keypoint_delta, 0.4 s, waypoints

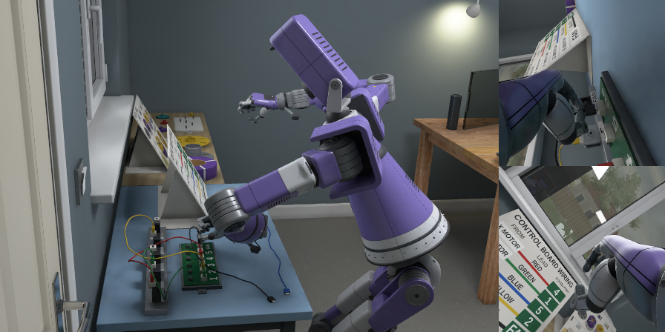R -5 508 2054, -68 70 23, -73 -62 -28, 14, tips 17 27 106, 17 67 108, 7 43 74, -10 40 66. L -146 791 1619, -90 44 -9, 18 15 -97, 0, tips 16 -39 107, 19 -53 109, 6 -43 74, -10 -40 66. Base. Camera 843, 1 32 95, 100 -3 0

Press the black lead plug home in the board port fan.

R499500500504504502498498499t499500500i500501500m500500500r500500500 L501514499502501495501500504t503494496i502509495m500500498r500500497 B500500500
